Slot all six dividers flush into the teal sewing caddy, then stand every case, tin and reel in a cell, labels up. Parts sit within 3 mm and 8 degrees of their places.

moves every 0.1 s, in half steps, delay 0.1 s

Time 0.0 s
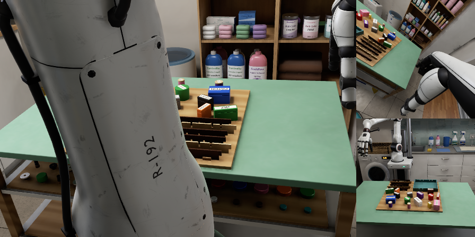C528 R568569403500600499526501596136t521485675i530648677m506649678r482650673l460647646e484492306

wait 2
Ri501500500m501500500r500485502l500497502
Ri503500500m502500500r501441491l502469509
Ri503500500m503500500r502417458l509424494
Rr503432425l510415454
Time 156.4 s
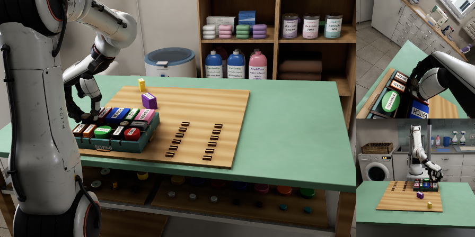C528 R423622490498600504405497532024t521542677i534587677m509587678r486561579l469560572e444521386

R502486501t500498500i500503500m500503500
R509478518500506500500t500492500i500509500m500510500r500498505l501498504
R519474540498516501500t500491500i500511500m500512500l500498504
R536482571498526501500r500496506l501497508
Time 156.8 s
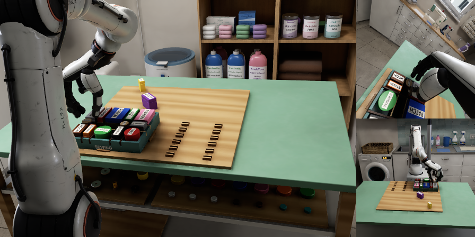C528 R425618495498600503407497537040t521535676i534596677m509597678r486559583l469558575e444522388

R548496601500536500500r500498507l500499505
R554504614499540498500r500499506l500500504
R554506616499540498500r500501505l501500502
R555506618502542499500t501500500r500500503l501500502
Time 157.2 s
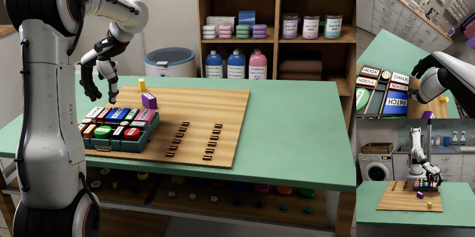C528 R434618515499600501419499559047t521532676i534600678m509601678r486557590l469557581e447525399

R555506618504542499500r500500503l501500502
R554506616503542497500l500500502
R555506618503542497500l500499502
R555506618504542499500
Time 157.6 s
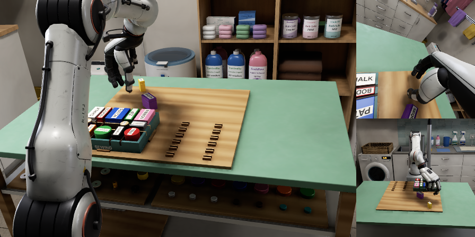C528 R448620545500600499445501583047t521532676i534600678m509601678r486557594l469556584e451538420

R550504609504538499500l501499501
R540502585505530496500
R525500553506520498500
R511498526506510498500
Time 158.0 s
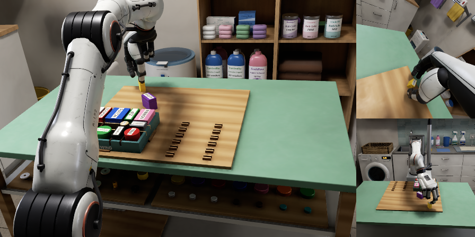C528 R456621564500600498465502594047t521532676i534600678m509601678r486557594l470555585e453551433

hold
hold
hold
R501514498t500504500i500497500m500495500
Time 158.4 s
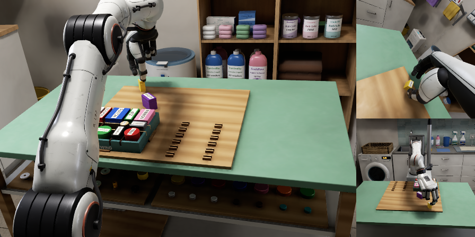C528 R457622565501600500466500594047t521532676i534600678m509601678r486557594l470555585e453551433

R501530498
R501532498t500504500i500497500m500495500
R501520498t500503500i500497500m500495500
R501508498t500503500i500497500m500495500
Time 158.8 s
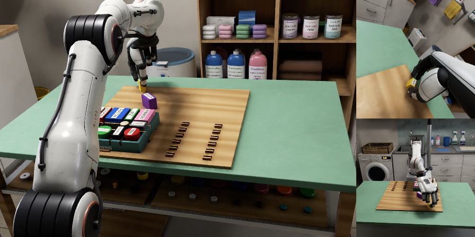C528 R457627565501600500466500594038t522537676i534597678m509595678r486557594l470555585e453551434

Rt500503500i500497500m500495500
Rt500503500i500497500m500495500
Rt500503500i500497500m500495500
R499496498t499503500i500497500m500495500
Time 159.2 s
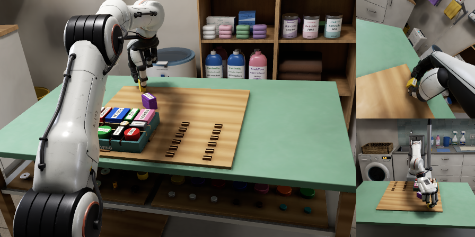C528 R457628565501600500466500594029t522540676i534593678m509588678r486557594l470555585e453551434

R499492498t499499500i500497500m500499500
R499480496i500497500
R499462490500502500500i500496500
R491442467500508500500
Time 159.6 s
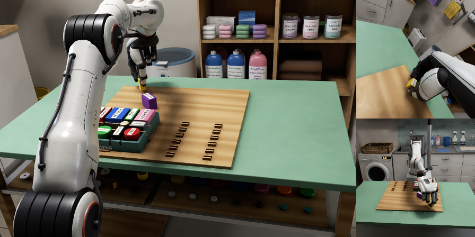C528 R456624564501600500467500594027t521539677i534588678m509587678r486557594l470555585e453550433

R482430441500512500500i500496500
R472438419500516500500i500496500
R468456405499520498500t501503500i499500500m500498499
R465474395498522499500t501510498i499499499m500496498r500500498l500500498
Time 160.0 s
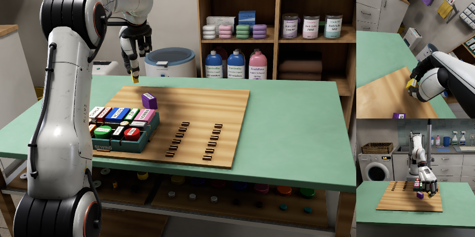C528 R451612548501600501479499598026t521539677i534586678m509587678r486557594l470555585e448533414

R463488386498524501500t502515496i499496498m499494497r500500496l501500496
R460500382498526501500t501515496i499493498m499493497r500500496
R459504380498526499500r500500496l501501496
R459504380496526499500t501513497i499492498m500493498r500500496l501501496
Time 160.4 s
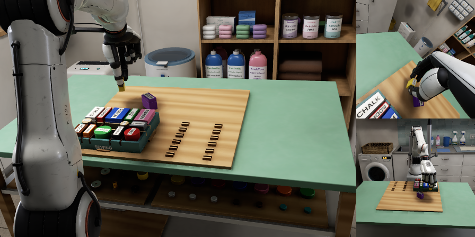C528 R443611523501600502499498600023t521542676i534587678m509586677r486557589l470556580e442522388

R460506382496526499500r500500496
R460506382496524499500r499501496l500501497
R460504382496524501500r499501496l500501497
R467502403496520501500
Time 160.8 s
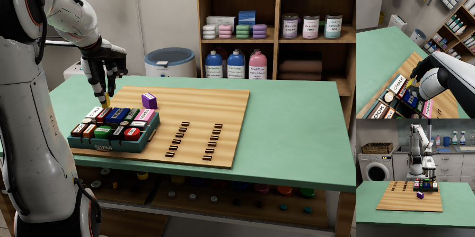C528 R435612501501600501516498599023t521541676i534586678m509585678r486557585l470557576e441519370

R479502431496514499500r500501497l500501497
R488504464496508499500
R496502486
Rr499502498l500501499
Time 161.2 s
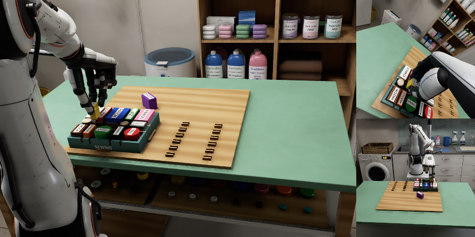C528 R431612488501600501526499597023t521541676i534586678m509585678r486558581l469558573e443520356

Rt501511497i498494498m500495498
Rt501509498i499496498m500496498
Rr500502499
R499504498500502500500
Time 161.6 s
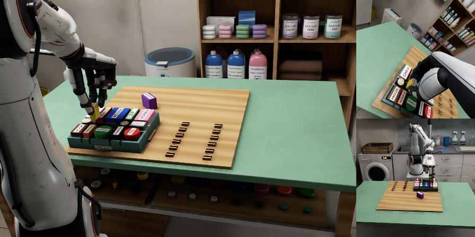C528 R431612488501600500525500597023t521541676i534586677m509585677r486560580l469559572e443520356

R499524498501506502500i499495499
R502542499502508501500
R502542499502506501500t501510498
R500528500
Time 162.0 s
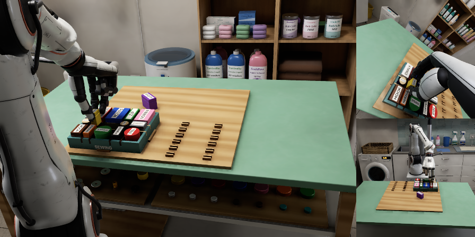C528 R431619488501600501529499596023t521541676i534586678m509585677r486561579l469559572e442519358

hold
R501502498t501509498
Rt501511497m500495498
Rt501512497i499494498m500494498
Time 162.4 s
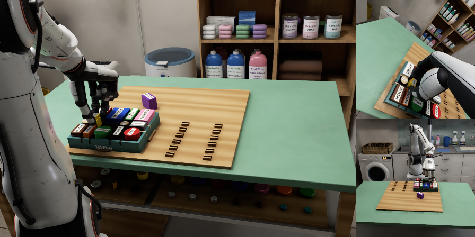C528 R431621488500600501530499595023t521541676i534586678m509586677r486561579l469559572e442519359

Rt501509498i499495499m500495499
Rt500502500i500499500m500499500
R502500499t500499500i500501500m500501500
Rt500498500m500501499
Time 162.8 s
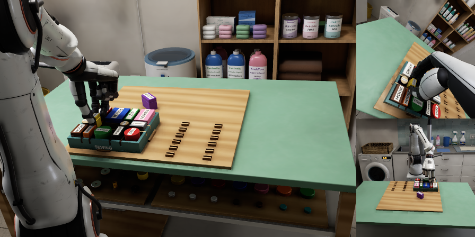C528 R431621488500600501530499595025t521541676i534587678m509587678r486561579l469559572e442519359

R501498498t500498500i500502500m500502499
R501492498t500497500i500503500m500502500
R505486503500502500500t500493500i500508500m500508500r500499502l500499502
R517482516500510500500t501492500i500511500m500512500r500498506l501498505
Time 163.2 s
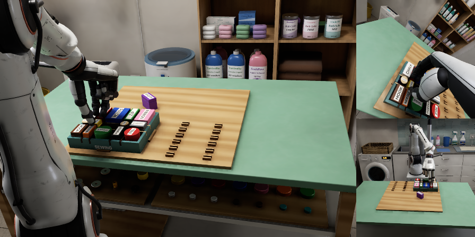C528 R431620488500600501530499595033t521537676i534591678m509590678r486561580l469559573e442519359

R535482536500520500500t501495500r500498505l502496506
R559492563500532500500t500499500r500498509l501498507
R577502585499544498500
R585508593498548499500r500499506l500500505
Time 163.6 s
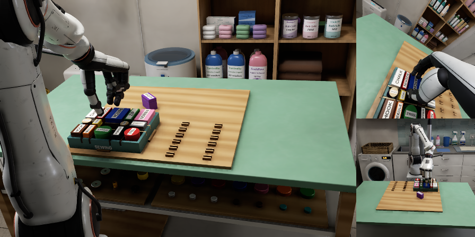C528 R440618499500600500548500588047t521532676i534600678m509600677r486558589l470556580e441519367

R586510597499550498500
R588510596499550498500r500500502
R582510588501546496500l501500501
R561508566501536496500r500500501
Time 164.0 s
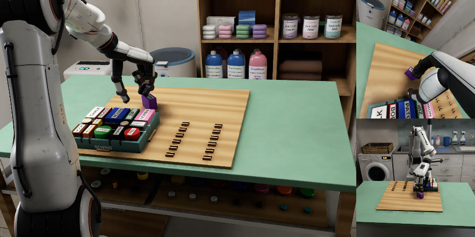C528 R461620522500600498579501561047t521532676i534600678m509600677r486557593l470556584e440525399

R538504540501522498500
R519500518503510497500
hold
R499498498
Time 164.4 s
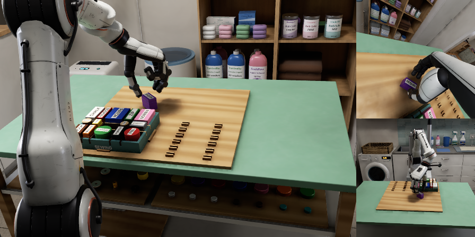C528 R466621528501600498585500552047t521532676i534600678m509600677r486557594l470555584e441529407

R499498498500500500500
hold
hold
R501516498t500503500i500497500m500498500
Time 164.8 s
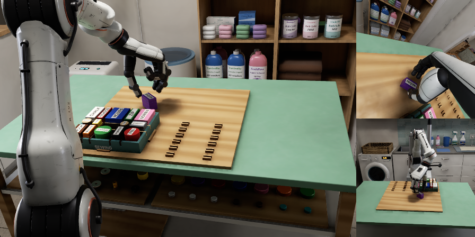C528 R466621528501600498585500552047t521532676i534600678m509600677r486557594l470555584e441529407

R501532498t500504500i500495500m500496500
R501532498t500504500
R501518498t500503500i500495500m500496500
R501506498t500503500i500495500m500496500
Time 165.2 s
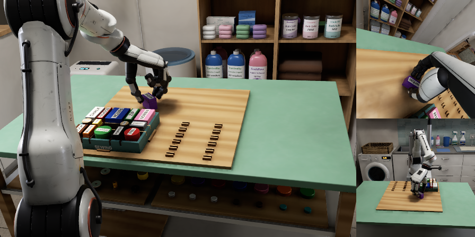C528 R466627528501600498585500552038t521536676i534595678m509597677r486557594l470555584e441530408

Rt500503500i500495500m500496500
R499498498t500503500i500495500m500496500
Rt500503500i500495500m500496500
Rt500504500i500495500m500496500
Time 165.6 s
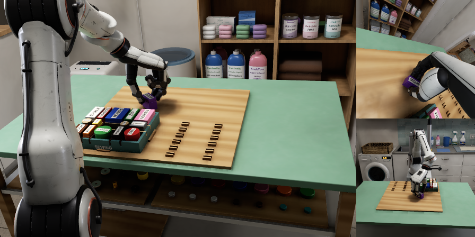C528 R466628528501600498585500552029t521540676i534589678m509591677r486557594l470555584e441530409

R501494498t500500501i499499500m500496500
R501480498t500499500m500496500
R498462492500496500500t500504499i499497499m499500500
R486442473500486500500t501511497i500494498m499499499r500500497l500500498
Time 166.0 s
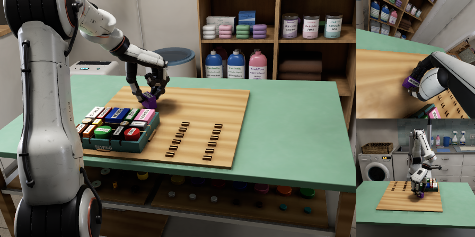C528 R466625528501600498585500553027t521539677i533587678m509587678r486557594l470555584e441529408

R471430448500476500500t501516496i499492498m499496498r500500496l501500496
R456434423502464499500t502516496i499492497m500494497r500500496
R448452408500454500500i498491498r500500496l501501496
R444476401500450500500r500500496l501501496
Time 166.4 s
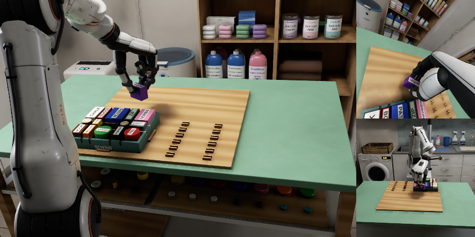C528 R457611512502600499568499573024t521542676i534586678m509588677r486557589l470556580e440521384

R444494399498450501500r500501496
R444506401499452502500r500501496l500501497
R448508408499454502500r499501496l500501497
R460508428499464502500
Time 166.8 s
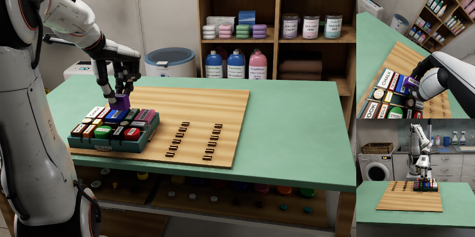C528 R446611494503600500540499592024t521542676i533586678m509588677r486558584l470557576e441519364

R473506453499476502500r499501497l500501497
R487504476497488503500
R496502495497496503500
R501500502r500502499l500501499
